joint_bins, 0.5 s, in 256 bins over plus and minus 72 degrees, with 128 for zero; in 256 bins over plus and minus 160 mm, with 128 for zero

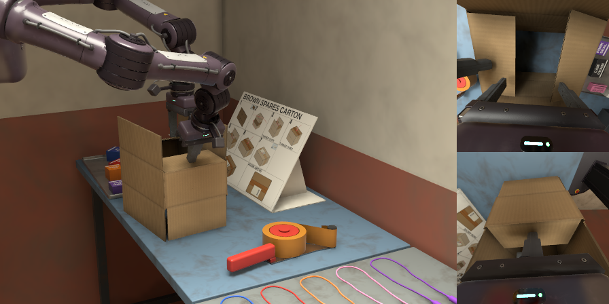R joints 66 25 -81 67 -67 11 21, 523 -30 1027, -14 52 -84, -96 -27 0, 0. L joints 90 17 -112 78 -69 5 -13, 525 79 1050, 0 0 -100, -27 96 0, 110. Torso joints 940. Base. Camera 203 -1516 1511, 26 92 -30, 96 -27 -1

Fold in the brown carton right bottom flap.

127 128 128 127 129 128 127 0 122 123 124 120 134 127 127 255 131 128 128 128
